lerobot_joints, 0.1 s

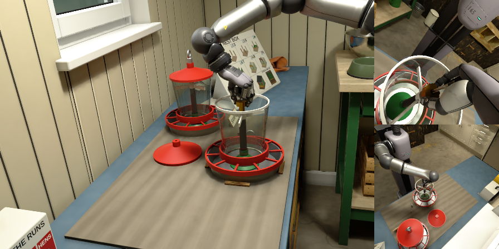R joints 109 14 59 72 141 95 60, 456 -28 213, 5 -15 -99, -98 19 -8, 12, tips 16 22 105, 12 57 105, 5 37 53, -8 35 48. Torso joints 819. Base. Camera 256 930 569, 33 -86 -39, -94 -32 -10
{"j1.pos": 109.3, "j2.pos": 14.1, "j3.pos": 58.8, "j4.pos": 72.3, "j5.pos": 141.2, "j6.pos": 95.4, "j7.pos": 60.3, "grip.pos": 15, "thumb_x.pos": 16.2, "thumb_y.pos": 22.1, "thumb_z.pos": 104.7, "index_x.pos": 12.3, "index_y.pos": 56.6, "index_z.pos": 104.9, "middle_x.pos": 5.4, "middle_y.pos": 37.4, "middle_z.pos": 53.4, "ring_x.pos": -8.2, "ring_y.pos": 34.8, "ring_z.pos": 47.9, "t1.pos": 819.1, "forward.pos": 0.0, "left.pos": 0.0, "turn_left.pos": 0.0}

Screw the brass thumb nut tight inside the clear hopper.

{"j1.pos": 111.6, "j2.pos": 24.8, "j3.pos": 57.4, "j4.pos": 80.5, "j5.pos": 148.1, "j6.pos": 78.0, "j7.pos": 88.8, "grip.pos": 0, "thumb_x.pos": 19.8, "thumb_y.pos": 50.6, "thumb_z.pos": 93.8, "index_x.pos": 16.3, "index_y.pos": 34.7, "index_z.pos": 96.9, "middle_x.pos": 5.4, "middle_y.pos": 38.3, "middle_z.pos": 52.5, "ring_x.pos": -8.2, "ring_y.pos": 34.9, "ring_z.pos": 47.8, "t1.pos": 818.8, "forward.pos": -0.2, "left.pos": 0.0, "turn_left.pos": 0.0}
